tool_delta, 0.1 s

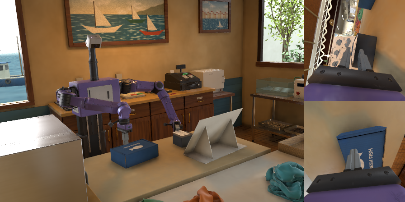R -188 586 1612, 0 100 0, -64 0 77, 0. L 165 651 1990, 2 0 -100, 0 100 0, 25. Base. Camera 726, -1 20 98, 100 5 0

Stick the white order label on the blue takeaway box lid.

R500500500500500500501 L500500500500500500475 B500500500
